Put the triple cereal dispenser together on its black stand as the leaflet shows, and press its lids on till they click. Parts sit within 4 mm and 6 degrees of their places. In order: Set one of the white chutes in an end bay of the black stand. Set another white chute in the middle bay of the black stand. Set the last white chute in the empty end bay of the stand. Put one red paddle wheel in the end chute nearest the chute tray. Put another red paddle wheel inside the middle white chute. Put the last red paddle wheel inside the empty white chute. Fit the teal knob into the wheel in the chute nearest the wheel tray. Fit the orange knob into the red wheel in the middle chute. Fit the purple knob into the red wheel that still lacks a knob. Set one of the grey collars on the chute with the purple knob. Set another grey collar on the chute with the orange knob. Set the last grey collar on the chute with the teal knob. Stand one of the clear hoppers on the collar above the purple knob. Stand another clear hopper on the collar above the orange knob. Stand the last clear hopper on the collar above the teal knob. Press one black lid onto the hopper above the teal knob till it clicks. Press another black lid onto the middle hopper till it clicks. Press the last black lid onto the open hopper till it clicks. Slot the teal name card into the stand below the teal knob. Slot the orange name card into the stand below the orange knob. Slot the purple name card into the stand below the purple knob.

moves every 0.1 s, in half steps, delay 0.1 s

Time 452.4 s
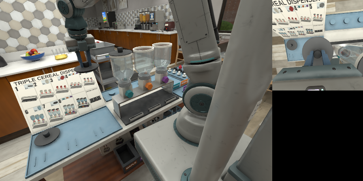C530 R440539394490598518585499553026e525464349

R544406553
R560436566
R573468576500500500500
R586488578
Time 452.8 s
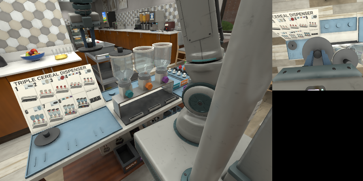C530 R447521401490598518585499553026e530462349

R597494572
R605496560
R610496549
R615496536500500500500
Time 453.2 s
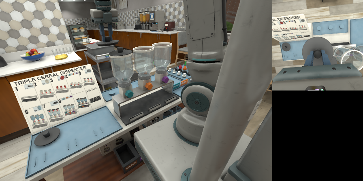C530 R468519417489598518585500553026e538461348

R618496526
R621498519
R615500516
R599508513
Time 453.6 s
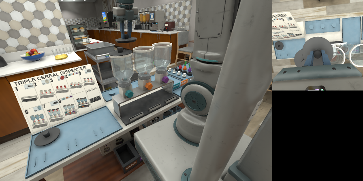C530 R491518423489598518585500553026e547459341

R575514509
R541524505
R516528503
R502520501
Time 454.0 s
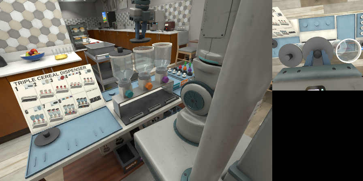C530 R507521425489598517585500553026e552459337

hold
hold
hold
hold
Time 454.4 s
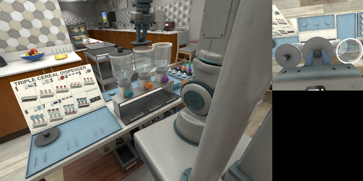C530 R507524425489598517585500553026e552459337

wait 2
R505508494
R510516487
R514522484
R513520486
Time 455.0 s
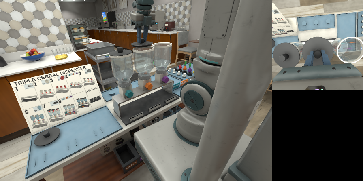C530 R508526423489598517585500553026e553459336

R506522492
R502522496
R500520500
R500516500
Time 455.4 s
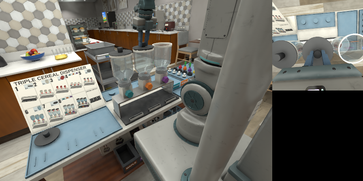C530 R509530422489598517585500553026e554459334

R500518500
R500524500
hold
hold
